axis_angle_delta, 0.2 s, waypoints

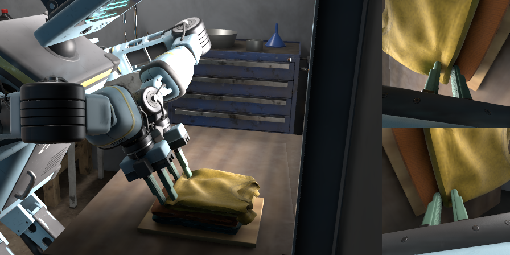R 442 -110 75, 47 5 -88, 88 3 47, 19. L 442 16 74, 47 0 -88, -88 -8 -47, 20. Base. Camera 738 -1032 575, -24 92 -32, 97 26 1

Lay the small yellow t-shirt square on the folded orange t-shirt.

right position: 0.1 0.0 -0.1; rotation: 0.51 0.85 -0.11 0.1; gripper: 1.5
left position: 0.1 0.0 -0.1
base: 0.0 0.0 0.0
